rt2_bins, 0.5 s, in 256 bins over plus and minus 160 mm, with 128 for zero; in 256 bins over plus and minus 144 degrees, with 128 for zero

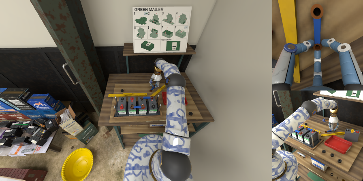R 682 -58 878, -1 0 -100, 95 33 -1, 21, tips 0 -17 147, 17 10 147, -16 9 147. Base. Camera 19 148 1549, 67 -3 -74, -4 -100 0

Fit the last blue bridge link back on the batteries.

0 128 128 128 128 128 128 252 128 135 124 120 123 123 136 123 123 128 128 128
